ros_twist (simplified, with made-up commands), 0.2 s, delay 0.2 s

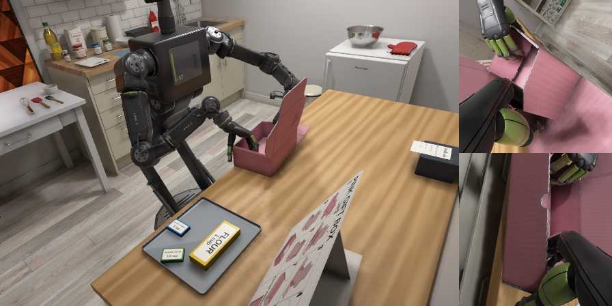R 436 -100 883, 33 -37 -87, 56 82 -13, 65, tips 15 1 126, 21 78 125, 4 83 125, -13 85 121, -27 80 109. L 480 129 861, 30 -14 -94, 7 99 -13, 0, tips 14 -42 123, 24 -54 126, 4 -53 124, -13 -52 123, -28 -52 110. Base. Camera 1023 -829 1519, -56 62 -55, 78 63 -7

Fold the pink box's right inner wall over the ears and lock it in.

right_twist: {linear: {x: -0.001, y: -0.007, z: -0.010}, angular: {x: -0.06, y: 0.04, z: 0.01}}
right_gripper: {position: 0.064}
right_thumb: {thumb_x: 0.000, thumb_y: 0.000, thumb_z: 0.000}
right_index: {index_x: 0.000, index_y: 0.000, index_z: 0.000}
right_middle: {middle_x: 0.000, middle_y: 0.000, middle_z: 0.000}
right_ring: {ring_x: 0.001, ring_y: 0.007, ring_z: -0.001}
right_little: {little_x: 0.000, little_y: 0.000, little_z: 0.000}
left_twist: {linear: {x: 0.000, y: 0.000, z: 0.000}, angular: {x: 0.00, y: 0.00, z: 0.00}}
left_gripper: {position: 0.000}
left_thumb: {thumb_x: 0.000, thumb_y: 0.000, thumb_z: 0.000}
left_index: {index_x: 0.000, index_y: 0.000, index_z: 0.000}
left_middle: {middle_x: 0.000, middle_y: 0.000, middle_z: 0.000}
left_ring: {ring_x: 0.000, ring_y: 0.000, ring_z: 0.000}
left_little: {little_x: 0.000, little_y: 0.000, little_z: 0.000}
cmd_vel: {linear: {x: 0.000, y: 0.000}, angular: {z: 0.00}}
